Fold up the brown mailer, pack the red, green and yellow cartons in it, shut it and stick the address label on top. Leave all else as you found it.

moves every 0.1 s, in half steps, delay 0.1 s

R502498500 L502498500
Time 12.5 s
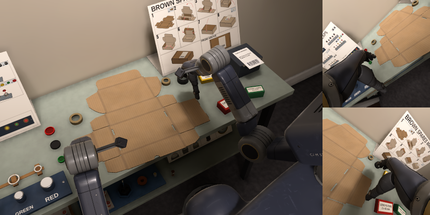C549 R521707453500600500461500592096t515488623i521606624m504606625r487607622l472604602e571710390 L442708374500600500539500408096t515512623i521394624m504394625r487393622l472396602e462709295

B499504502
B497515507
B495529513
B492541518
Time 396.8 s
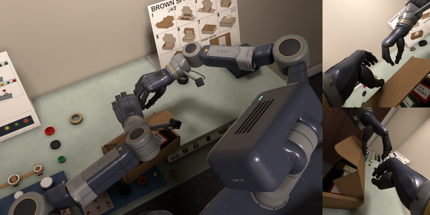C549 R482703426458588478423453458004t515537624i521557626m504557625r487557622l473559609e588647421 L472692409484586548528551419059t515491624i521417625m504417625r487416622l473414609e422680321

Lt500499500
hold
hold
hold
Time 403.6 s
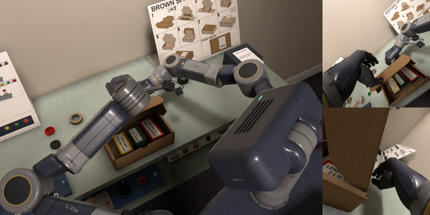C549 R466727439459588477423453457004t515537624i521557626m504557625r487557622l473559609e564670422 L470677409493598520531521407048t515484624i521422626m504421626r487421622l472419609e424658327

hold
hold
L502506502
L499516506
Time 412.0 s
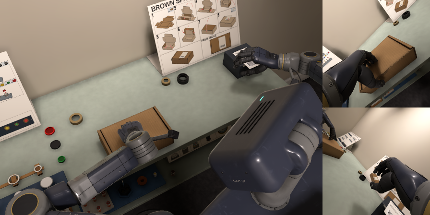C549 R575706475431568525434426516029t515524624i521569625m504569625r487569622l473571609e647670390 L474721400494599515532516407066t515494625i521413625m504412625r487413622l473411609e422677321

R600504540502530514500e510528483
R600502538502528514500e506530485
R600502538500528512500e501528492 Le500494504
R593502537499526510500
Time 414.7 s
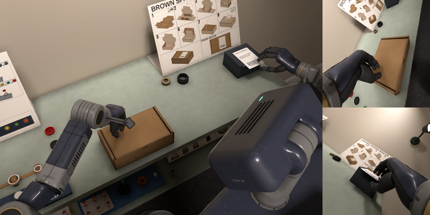C549 R598719495434557548453418534029t515524624i521569625m504569625r487569622l473571609e642686393 L458710405500600496467496406013t515468624i521440625m504439625r487439621l473437610e419670311

L459486509486552500500i500499501e512494547
L459486509486552500500e517490558
Re498498502 L461488511488550500500m500499500e522488560
L476494505494532499500i500499500
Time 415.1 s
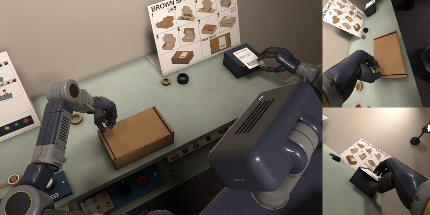C549 R598719495434557548453418534029t515524624i521569625m504569625r487569622l473571609e642686393 L448706408497599485430487430012t515467624i521440626m504440625r487439621l473437610e422669325

L492496499
hold
hold
hold
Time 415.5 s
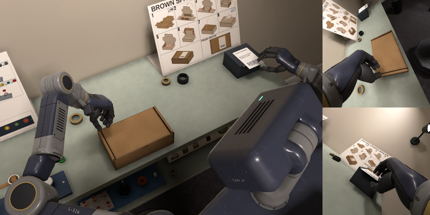C549 R598719495434557548453418534029t515524624i521569625m504569625r487569622l473571609e642686393 L447706408496599484427487433012t515467625i521439625m504440625r487439621l473437610e423669326

hold
hold
L498502498
hold
hold
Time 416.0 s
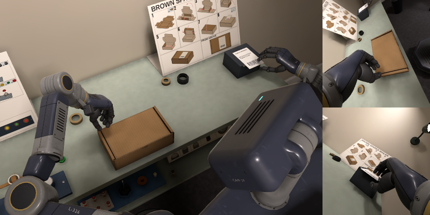C549 R598719495434557548454418534029t515524624i521569625m504569625r487569622l473571609e642686393 L447706408496599484427486433013t515467625i521439625m504440625r487439621l473437610e423669326

hold
Rt500505500i500495500m500496500r500495500l500495500 L500498496
hold
Ri500495500m500496500r500495500l500495500
Rt500504500i500494500m500496500r500495500l500495500
Ri500495500m500496500r500495500l500495500
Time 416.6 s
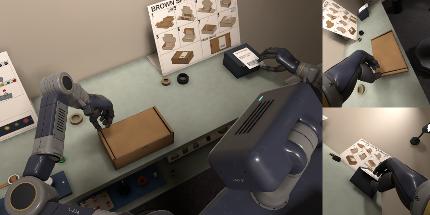C549 R598719495434557548454418534021t516529624i521564625m504565625r487564622l473567609e642686393 L447706408496599484427486433013t515467625i521439625m504440625r487439621l473437610e423669326

Rt499503500i500494500m500496500r500494500l500495500
Rt499504500i500494500m500496500r500494500l500495500
Ri500494500m500496500r500494500l500495500
Rt500504500i500494499m500496500r500494500l500495500
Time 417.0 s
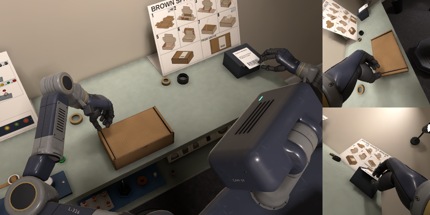C549 R598719495434557548454418534009t515533624i521556626m504559625r487557622l473560609e642686393 L447706408496599484427486433013t515467625i521439625m504440625r487439621l473437610e423669326

Rt500504500i500495499m500495500r500495500l500495500
Rt500504500i500497500m500495500l500496500
Rt500504500i500501500m500495500l500497500
Rt500505500i500501500m500496500
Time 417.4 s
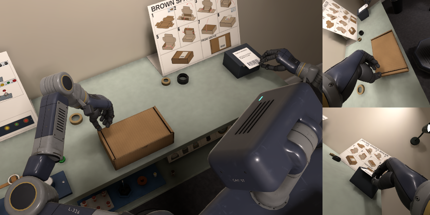C549 R598719495433557548454418534001t515537624i521552626m504554625r487551622l473554609e642686393 L447706408496599484427486433013t515467625i521439625m504440625r487439621l473437610e423669326

Rt501507498i500495498m500499499r500497500l500496500
hold
Rt500508497i499493498m500497498r500497500l500497500
Ri499495499m500496499
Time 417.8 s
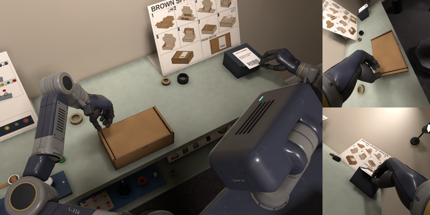C549 R599719495434557548453418534000t516539624i521551625m504553625r487549622l472551609e642686393 L447706408496599484427486433013t515467625i521439625m504440625r487439621l473437610e423669326

R498488500t499506498
R496470502
R493456509
R490452513
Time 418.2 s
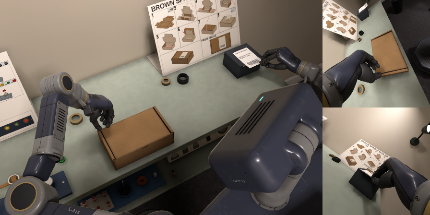C549 R599716495433557548454418534000t516540624i521549625m504550625r487547622l472549609e643684393 L447706408496599484427486433013t515467625i521439625m504440625r487439621l473437610e423669326

R490448513t501506498m500500499
R492444513i500496498
R489438511
R487428510e499456508
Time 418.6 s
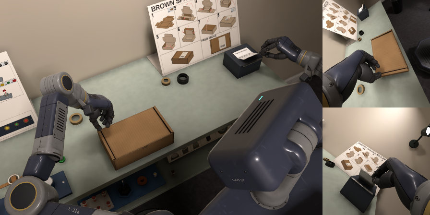C549 R596704499434558548453418534000t515541624i521550625m504550624r487547622l472549609e643677395 L447706408496599484427486433013t515467625i521439625m504440625r487439621l473437610e423669326

R476434499498502500500m500500501
R455454477492504499500
R436472458488508498500
R420488442483508496500
